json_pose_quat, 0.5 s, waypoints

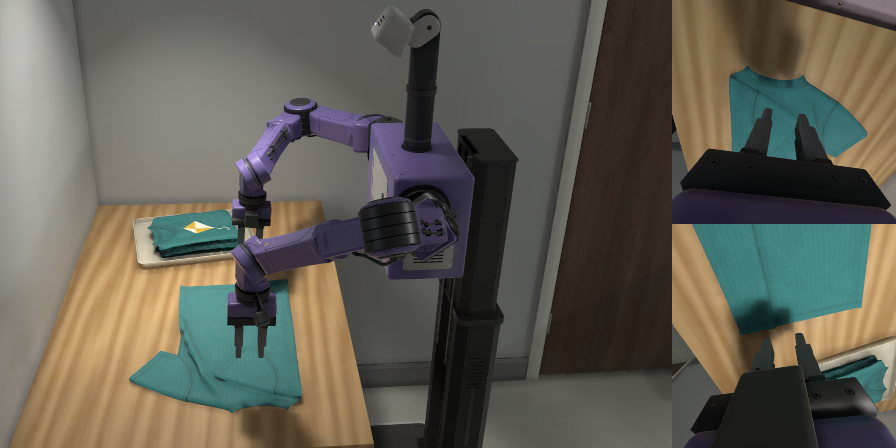R 424 -147 122, 7 0 -100, 100 0 7, 33. L 428 283 122, 6 1 -100, 100 0 6, 34. Base. Camera 418 1572 1069, -11 -88 -46, -99 11 3
{"right": {"position": [0.424, -0.147, 0.122], "rotation": [0.024, 0.705, 0.708, 0.024], "gripper": 0.033}, "left": {"position": [0.428, 0.283, 0.122], "rotation": [0.019, 0.706, 0.708, 0.025], "gripper": 0.034}, "base": [0.000, 0.000, 0.000]}

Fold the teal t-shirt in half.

{"right": {"position": [0.554, -0.143, 0.069], "rotation": [0.004, 0.706, 0.709, 0.005]}, "left": {"position": [0.613, 0.221, 0.069], "rotation": [0.003, 0.706, 0.708, 0.008]}}
